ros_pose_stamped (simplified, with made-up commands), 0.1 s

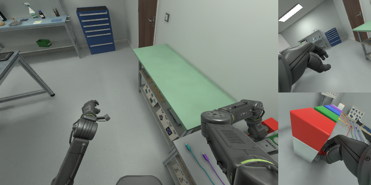R 364 -641 905, 9 -25 -96, -93 -37 0, 11, tips 11 29 104, 20 53 105, 5 53 105, -8 36 47, -18 35 43. L 466 230 1015, 52 -2 -86, -76 -47 -45, 21, tips 12 -22 104, 20 -56 105, 5 -57 105, -8 -34 55, -18 -33 50. Base. Head 0 48. Camera 132 -1 1513, 67 0 -74, 0 -100 0
right_pose: {position: {x: 0.3639, y: -0.6405, z: 0.9049}, orientation: {x: 0.819, y: -0.558, z: 0.109, w: 0.076}}
right_gripper: {position: 0.0110}
right_thumb: {thumb_x: 0.0115, thumb_y: 0.0294, thumb_z: 0.1036}
right_index: {index_x: 0.0197, index_y: 0.0533, index_z: 0.1055}
right_middle: {middle_x: 0.0052, middle_y: 0.0527, middle_z: 0.1052}
right_ring: {ring_x: -0.0084, ring_y: 0.0360, ring_z: 0.0470}
right_little: {little_x: -0.0182, little_y: 0.0351, little_z: 0.0425}
left_pose: {position: {x: 0.4662, y: 0.2301, z: 1.0155}, orientation: {x: -0.824, y: 0.498, z: -0.236, w: 0.128}}
left_gripper: {position: 0.0213}
left_thumb: {thumb_x: 0.0122, thumb_y: -0.0223, thumb_z: 0.1044}
left_index: {index_x: 0.0202, index_y: -0.0559, index_z: 0.1051}
left_middle: {middle_x: 0.0048, middle_y: -0.0566, middle_z: 0.1050}
left_ring: {ring_x: -0.0085, ring_y: -0.0343, ring_z: 0.0551}
left_little: {little_x: -0.0181, little_y: -0.0331, little_z: 0.0502}
base: {forward: 0.0000, left: 0.0000, turn_left: 0.000}
head: {pan: 0.001, tilt: 0.837}

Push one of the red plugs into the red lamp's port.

right_pose: {position: {x: 0.3631, y: -0.6393, z: 0.9068}, orientation: {x: 0.819, y: -0.557, z: 0.109, w: 0.077}}
right_gripper: {position: 0.0138}
right_thumb: {thumb_x: 0.0115, thumb_y: 0.0274, thumb_z: 0.1036}
right_index: {index_x: 0.0196, index_y: 0.0553, index_z: 0.1055}
right_middle: {middle_x: 0.0052, middle_y: 0.0547, middle_z: 0.1052}
right_ring: {ring_x: -0.0089, ring_y: 0.0355, ring_z: 0.0466}
right_little: {little_x: -0.0179, little_y: 0.0351, little_z: 0.0425}
left_pose: {position: {x: 0.4656, y: 0.2302, z: 1.0157}, orientation: {x: -0.824, y: 0.498, z: -0.237, w: 0.128}}
left_thumb: {thumb_x: 0.0123, thumb_y: -0.0223, thumb_z: 0.1045}
left_index: {index_x: 0.0197, index_y: -0.0566, index_z: 0.1051}
left_middle: {middle_x: 0.0047, middle_y: -0.0572, middle_z: 0.1053}
left_ring: {ring_x: -0.0085, ring_y: -0.0342, ring_z: 0.0549}
left_little: {little_x: -0.0180, little_y: -0.0331, little_z: 0.0503}
